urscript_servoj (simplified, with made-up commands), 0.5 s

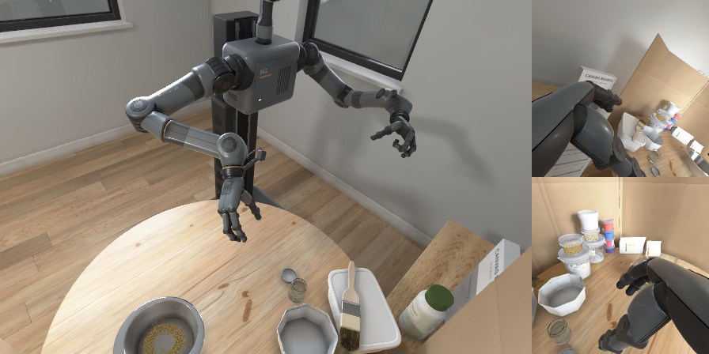R joints -20 74 5 126 23 -68 122, 526 -466 221, 55 18 -81, 31 -95 0, 73, tips 17 2 124, 28 91 125, 6 91 125, -13 40 67. L joints 26 42 -14 110 84 -45 45, 616 71 319, -9 -93 -35, -99 13 -11, 96, tips 17 13 122, 29 -106 124, 6 -107 125, -13 -40 67. Torso joints 623. Camera 904 -822 846, -52 55 -65, 68 73 8
right: servoj([-0.3419, 1.2860, 0.0959, 2.2076, 0.4100, -1.1798, 2.1331])
right: rq_move(62)
right: set_thumb([0.017, 0.002, 0.124])
right: set_index([0.028, 0.091, 0.125])
right: set_middle([0.006, 0.091, 0.125])
right: set_ring([-0.013, 0.040, 0.067])
left: servoj([0.4603, 0.7294, -0.2522, 1.9227, 1.4647, -0.7927, 0.7828])
left: rq_move(0)
left: set_thumb([0.017, 0.013, 0.122])
left: set_index([0.029, -0.106, 0.124])
left: set_middle([0.006, -0.107, 0.125])
left: set_ring([-0.013, -0.040, 0.067])
set_torso([0.623])

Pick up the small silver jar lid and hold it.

right: servoj([0.3710, 1.2133, -0.5026, 1.9525, 0.6132, -1.6166, 2.1457])
right: set_index([0.027, 0.091, 0.125])
right: set_ring([-0.013, 0.041, 0.067])
left: servoj([0.4604, 0.7292, -0.2513, 1.9209, 1.4676, -0.7934, 0.7797])
